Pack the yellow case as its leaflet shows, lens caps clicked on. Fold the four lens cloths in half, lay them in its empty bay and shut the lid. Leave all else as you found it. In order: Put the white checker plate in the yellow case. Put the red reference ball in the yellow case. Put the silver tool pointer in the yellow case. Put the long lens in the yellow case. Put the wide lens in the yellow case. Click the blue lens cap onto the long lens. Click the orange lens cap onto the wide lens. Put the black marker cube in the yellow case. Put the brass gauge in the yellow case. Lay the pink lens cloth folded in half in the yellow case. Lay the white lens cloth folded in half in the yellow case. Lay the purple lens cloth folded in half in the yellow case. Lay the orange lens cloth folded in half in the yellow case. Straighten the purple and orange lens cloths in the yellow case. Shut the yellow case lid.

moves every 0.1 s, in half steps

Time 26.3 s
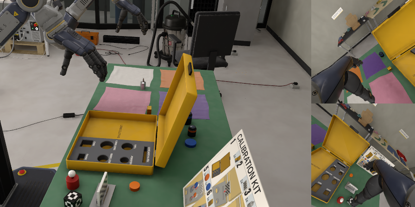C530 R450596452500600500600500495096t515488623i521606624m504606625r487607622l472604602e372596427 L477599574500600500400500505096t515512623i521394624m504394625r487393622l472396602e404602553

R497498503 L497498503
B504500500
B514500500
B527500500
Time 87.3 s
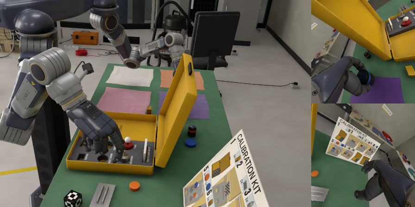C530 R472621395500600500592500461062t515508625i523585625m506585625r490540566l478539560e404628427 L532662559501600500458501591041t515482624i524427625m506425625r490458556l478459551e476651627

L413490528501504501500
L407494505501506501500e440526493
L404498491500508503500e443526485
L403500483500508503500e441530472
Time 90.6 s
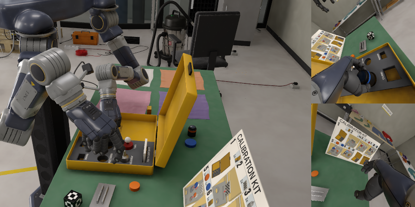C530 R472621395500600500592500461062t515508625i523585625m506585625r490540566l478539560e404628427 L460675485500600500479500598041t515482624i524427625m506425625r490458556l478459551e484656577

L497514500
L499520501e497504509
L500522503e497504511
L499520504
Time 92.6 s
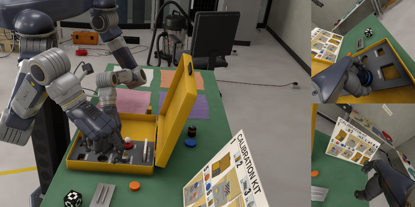C530 R472621395500600500592500461062t515508625i523585625m506585625r490540566l478539560e404628427 L460682485500600500479500598058t515490624i524417625m507417625r490460563l478461556e482658580

Lr500500504l501500502
Lr500500502
Lr500500502l500500502
Ll500500502
hold
L499494501
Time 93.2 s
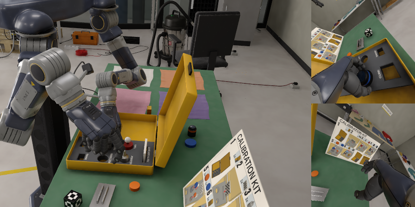C530 R472621395500600500592500461062t515508625i523585625m506585625r490540566l478539560e404628427 L460682485500600500479500598058t515490624i524417625m507417625r490460566l479461559e482658580

L499484501
L499466504
L499444504
L505432515
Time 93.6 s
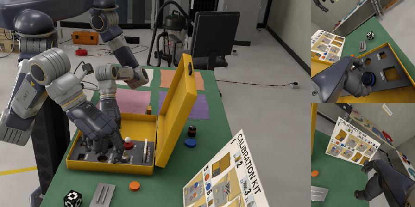C530 R472621395500600500592500461062t515508625i523585625m506585625r490540566l478539560e404628427 L460673486500600500479500598058t515490624i524417625m507417625r490460566l479461559e484656577

L515430536e525484499
L524444562500502500500e518496531
L532468580e497512561
L536486590501504501500e478522581
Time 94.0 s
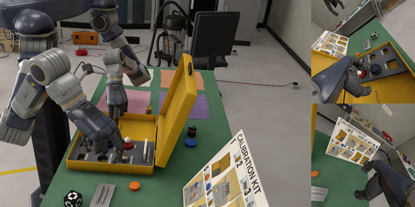C530 R472621395500600500592500461062t515508625i523585625m506585625r490540566l478539560e404628427 L466663499500600499480501598058t515490624i524417625m507417625r490460566l479461559e486655583

L537494592e464524587
L538498591t500499500e451524586
L538500591501504499500e443520581
L536498590e438514574
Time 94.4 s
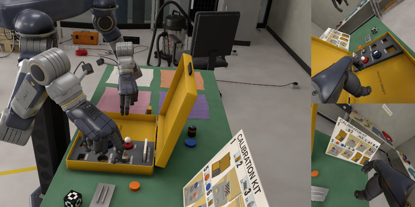C530 R471621395500600500592500461062t515508625i523585625m506585625r490540566l478539560e404628427 L475662519500600499482501598058t515490624i524417625m507417625r490460566l479461559e476661602

L535496588501504501500e440508567
L535498588e445500564
L536498590e451492566
L538498591501504499500e457486566
